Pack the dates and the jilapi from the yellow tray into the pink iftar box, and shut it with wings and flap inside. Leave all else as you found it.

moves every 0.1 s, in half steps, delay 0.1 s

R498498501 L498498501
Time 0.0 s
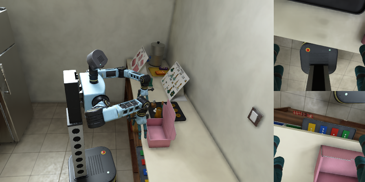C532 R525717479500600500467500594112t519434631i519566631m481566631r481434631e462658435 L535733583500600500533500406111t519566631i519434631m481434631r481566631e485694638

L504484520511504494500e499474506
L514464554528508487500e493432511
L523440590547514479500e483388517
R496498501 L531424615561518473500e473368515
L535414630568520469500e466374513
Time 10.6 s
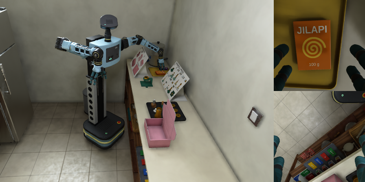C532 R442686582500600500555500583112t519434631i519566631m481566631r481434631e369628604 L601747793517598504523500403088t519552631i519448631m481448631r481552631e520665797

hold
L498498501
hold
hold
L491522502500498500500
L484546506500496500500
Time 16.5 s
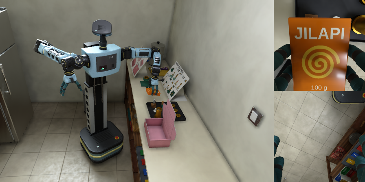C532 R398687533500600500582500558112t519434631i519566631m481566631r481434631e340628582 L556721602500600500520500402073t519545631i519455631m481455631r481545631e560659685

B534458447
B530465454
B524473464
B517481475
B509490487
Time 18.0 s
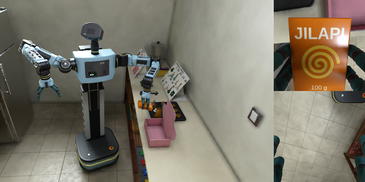C532 R370686516500600500591500542112t519434631i519566631m481566631r481434631e319628574 L538721555500600500502500400073t519545631i519455631m481455631r481545631e556659629

hold
L512512480502498496500
L527528457504496492500
L545546432504492486500
L558558413504490483500
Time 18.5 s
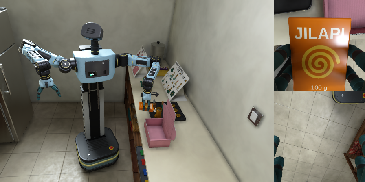C532 R369686516500600500591500542112t519434631i519566631m481566631r481434631e320628574 L540723552502600501503501400073t519545631i519455631m481455631r481545631e555659627

L563564401505490481500
L563564401505490481500
L557558409503492482500
L547548425502494483500
L532532450500496487500
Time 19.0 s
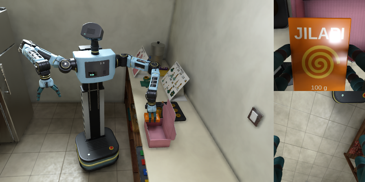C532 R370687516500600500591500542112t519434631i519566631m481566631r481434631e320628574 L552735533512599506510505401073t519545631i519455631m481455631r481545631e552663606

hold
hold
hold
hold
hold
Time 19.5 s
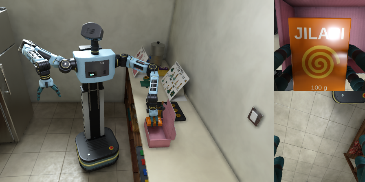C532 R370687516500600500591500542112t519434631i519566631m481566631r481434631e319628574 L555738528517598506511505401073t519545631i519455631m481455631r481545631e548665599

L509524508499498498500
L519550513
L524578516
L523590515500498500500
L516594510e486536486
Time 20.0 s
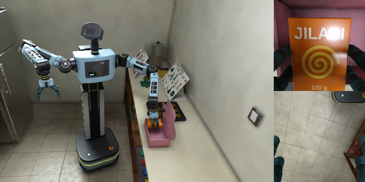C532 R369687516500600500591500542112t519434631i519566631m481566631r481434631e319628574 L558746530517598506512504401073t519545631i519455631m481455631r481545631e548668599

L508592506e482536478
L502580506
L501564504
L500540503
L500522503t500488500i500521499m500521499r500479499
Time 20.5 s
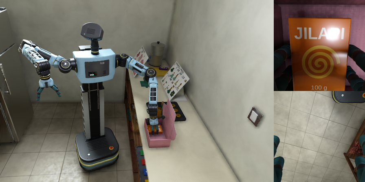C532 R370687516500600500591500542112t519434631i519566631m481566631r481434631e320628574 L560763531517598507513505401073t519545631i519455631m481455631r481545631e545675596

L498510501t500496500i500507500m500507500r500493500
Lt500501500i500499500m500499500r500501500
L498502501t500503500i500497500m500497500r500503500
Lt500504500i500496500m500496500r500504500
hold
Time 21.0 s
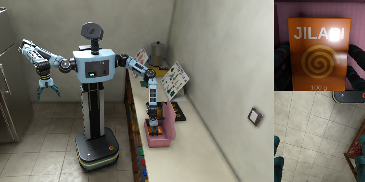C532 R369687516500600500591500542112t519434631i519566631m481566631r481434631e320628574 L560765531517598506513504401079t519547631i519452631m481452631r481547631e545676595

Li500498500
Lt500501500
Lr500501500
hold
hold
L500498503
L501498504
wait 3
L496464501
L493426501
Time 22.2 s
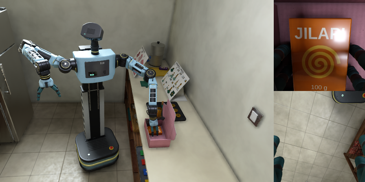C532 R370687516500600500591500542112t519434631i519566631m481566631r481434631e320628574 L560765531517598506513504401083t519550631i519450631m481450631r481550631e545676596

L490388503
L488368510t500494500i500506500m500505500r500494500
L486368543500504503500t500490500i500510500r500490500
L486376580501508504500t500495500i500505500m500505500r500495500
L485392619501512507500t500495500i500505500m500505500r500495500
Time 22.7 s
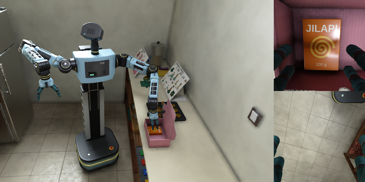C532 R369687516500600500591500542112t519434631i519566631m481566631r481434631e320628574 L558746532517598505512503401074t519545631i519454631m481453631r481546631e550667602

L483402642502514509500i500504500m500505500r500496500
L483412655501514510500t500499500i500502500m500502500r500498500
L481416659501514510500t500494500i500509500m500509500r500491500
L481416662501516510500t500499500i500501500m500501500r500499500
L484418662503516510500m500501500
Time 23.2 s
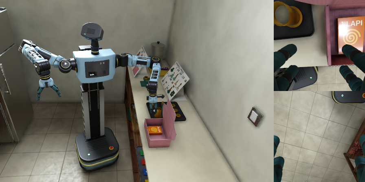C532 R370686516500600500591500542112t519434631i519566631m481566631r481434631e319628574 L555727557513599502503502400062t519540631i519461631m481459631r481539631e556661631

L495422663503518510500
L517434658503518510500
L559462636502520512500e439520624
L601492609502520512500e453520581
L637520574502518512500
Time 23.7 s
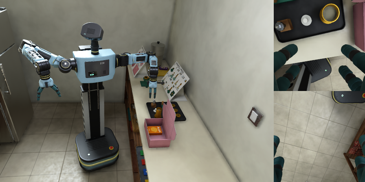C532 R369687516500600500591500542112t519434631i519566631m481566631r481434631e320628574 L556713587508600501491501400062t519539631i519461631m481461631r481539631e547662663

L652538548501516510500
L645544530501514507500
L623540523499512506500
L582526515
L545514510
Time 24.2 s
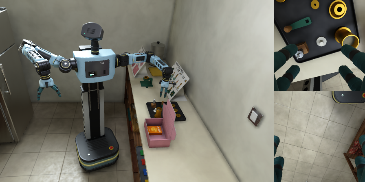C532 R370686516500600500591500542112t519434631i519566631m481566631r481434631e320628574 L582719597500600500480500402062t519539631i519461631m481461631r481539631e546663665

hold
hold
hold
hold
hold
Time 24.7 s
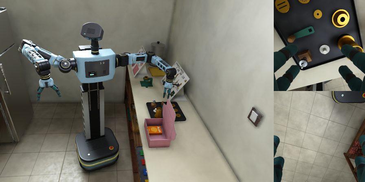C532 R370686516500600500591500542112t519434631i519566631m481566631r481434631e320628574 L587720598500600500478500402062t519539631i519461631m481461631r481539631e547662663

B497503502
B491508507
B483514512
B476520517
B470525521
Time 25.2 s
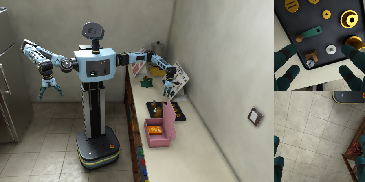C532 R373687520500600501590499544112t519434631i519566631m481566631r481434631e322628577 L589720607500600501481501402062t519539631i519461631m481461631r481539631e547662670

B465530525
B459534529
B455537532
B451540535
B448543537
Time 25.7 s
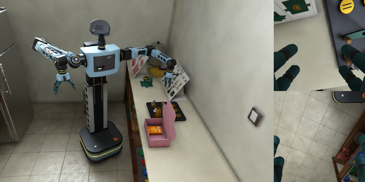C532 R391687542500600500585500553112t519434631i519566631m481566631r481434631e332628591 L596720651500600500491500400062t519539631i519461631m481461631r481539631e548662706

L498498504 B445544539
B444545539
B444545540
B445545539
B447544538
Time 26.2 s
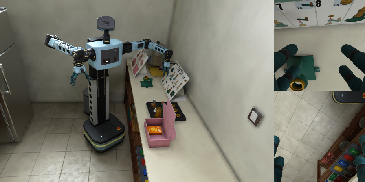C532 R410686575500600500576500565112t519434631i519566631m481566631r481434631e345628615 L598720713500600500505500400062t519539631i519461631m481461631r481539631e542662758

B449542536
B452539534
B457535530
B462531527
B468527523
